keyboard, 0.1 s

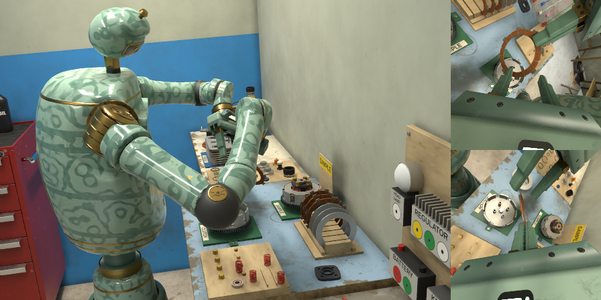R 30 450 1274, -8 78 62, 51 -50 70, 2. L -19 454 1341, 9 76 -64, -62 -46 -63, 53. Base. Camera 1519, -2 31 95, 100 7 0

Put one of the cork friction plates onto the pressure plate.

R> a8 s2 i3 q6 l6 x2
